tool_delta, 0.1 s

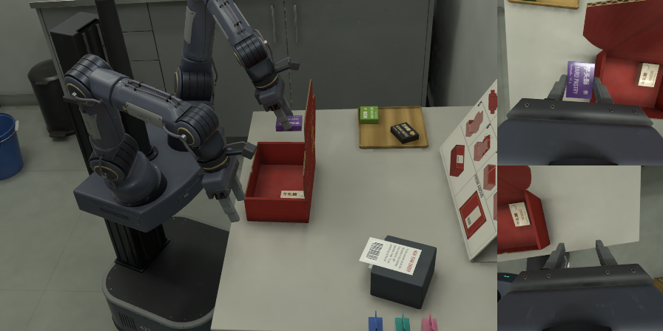R -120 904 1027, 25 97 -5, -19 0 -98, 60. L 8 945 1415, 36 93 -4, -12 0 -99, 50. Base. Camera 1885, -6 61 79, 99 10 0

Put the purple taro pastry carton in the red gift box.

R500500500 L505558502499500502498 B500500500
